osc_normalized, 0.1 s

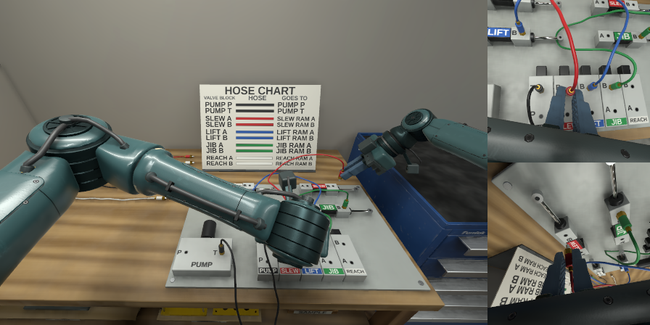R 611 -299 972, 16 57 -80, -96 26 -1, 11. L 394 -92 975, 57 -15 -81, -25 -97 0, 11. Base. Head 0 34. Camera 118 0 1348, 83 0 -56, 0 -100 0

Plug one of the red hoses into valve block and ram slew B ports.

[0.012, 0.017, -0.032, 0.000, 0.000, 0.000, 0.99, 0.025, 0.000, -0.038, 0.000, 0.000, 0.000, 1.00, 0.000, 0.000, 0.000, 0.000, 0.000]
